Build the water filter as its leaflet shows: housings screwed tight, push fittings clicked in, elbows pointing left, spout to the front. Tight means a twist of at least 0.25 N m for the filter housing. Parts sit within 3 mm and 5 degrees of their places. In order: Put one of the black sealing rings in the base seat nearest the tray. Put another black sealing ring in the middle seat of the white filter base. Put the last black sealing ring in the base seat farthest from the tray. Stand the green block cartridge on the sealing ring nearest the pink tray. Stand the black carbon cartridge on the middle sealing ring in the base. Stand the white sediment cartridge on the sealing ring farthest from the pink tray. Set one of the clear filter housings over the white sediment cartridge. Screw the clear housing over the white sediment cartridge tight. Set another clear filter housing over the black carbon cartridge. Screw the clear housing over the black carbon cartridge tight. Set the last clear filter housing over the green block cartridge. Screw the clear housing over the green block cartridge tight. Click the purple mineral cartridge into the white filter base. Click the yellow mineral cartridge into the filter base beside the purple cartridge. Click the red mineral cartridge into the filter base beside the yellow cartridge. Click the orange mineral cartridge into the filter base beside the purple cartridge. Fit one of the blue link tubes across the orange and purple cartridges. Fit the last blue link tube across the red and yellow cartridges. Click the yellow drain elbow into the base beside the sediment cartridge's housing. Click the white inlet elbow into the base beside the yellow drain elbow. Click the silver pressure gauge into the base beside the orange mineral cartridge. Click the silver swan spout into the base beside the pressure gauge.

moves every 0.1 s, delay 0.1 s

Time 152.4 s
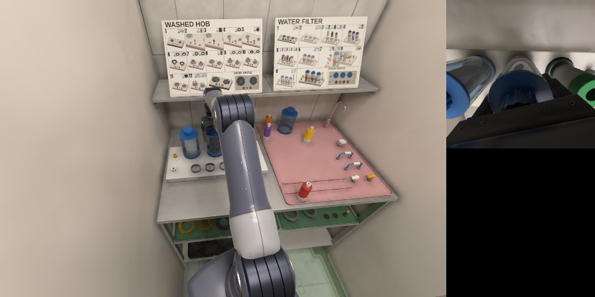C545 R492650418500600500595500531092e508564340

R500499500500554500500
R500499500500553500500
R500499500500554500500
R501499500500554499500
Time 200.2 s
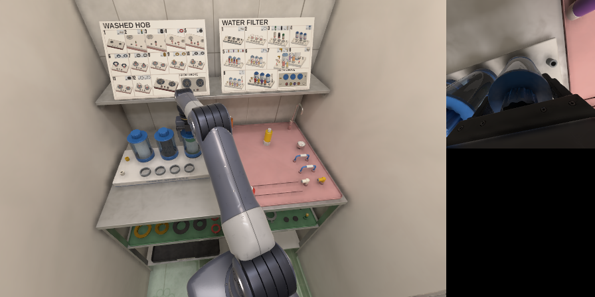C545 R462651416500600500600500499091e493571341

R501499501500554500500
R502499501500553500500
R502499501500554500500
R502499500500553500500
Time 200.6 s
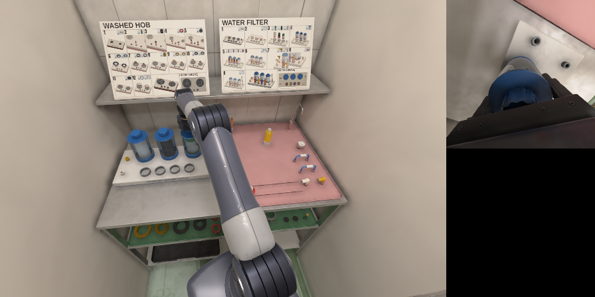C545 R462651416499600501567501426091e493571341

R502499500500554500500
R502499500500555500500
R502499500500554500500
R502499500500554500500
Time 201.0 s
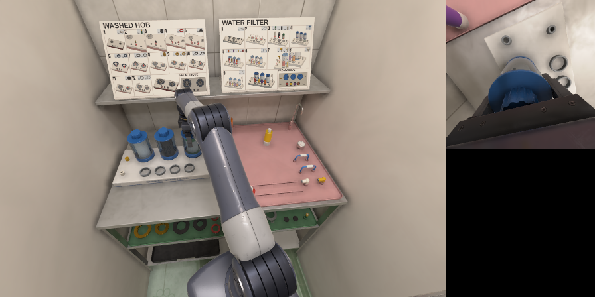C545 R462651416499600501482501402091e493571340

R502499500500554500500
R502499500500550500500
R502499499500530500500
R502499499500511500500
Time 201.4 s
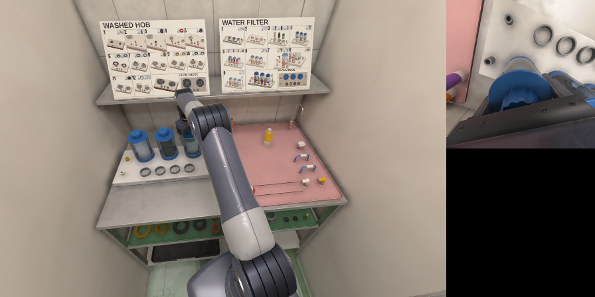C545 R462651416499600501420500440091e493571340

hold
hold
R502499499500493500514
R502499499500484500513
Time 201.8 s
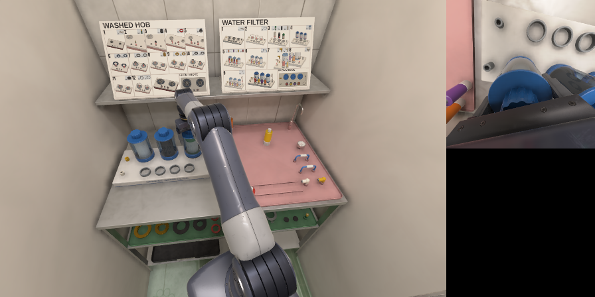C545 R462651416499600501417500444091e493571340

R502499499500468500500
R502499499500453500500
R502499499500446500500
R501499500500445500500
